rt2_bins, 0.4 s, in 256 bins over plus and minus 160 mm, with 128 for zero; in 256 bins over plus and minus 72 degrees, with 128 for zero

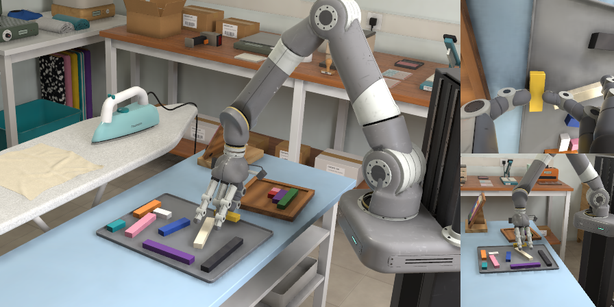R 420 -274 808, 8 11 -99, 58 81 14, 17, tips 0 -22 158, 30 112 167, 0 18 160, -30 117 164. Base. Camera 654 1381 1698, -13 -91 -39, -99 12 5

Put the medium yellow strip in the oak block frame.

0 111 112 156 128 128 129 252 128 128 128 128 127 129 128 128 128 128 128 128 128 128 128
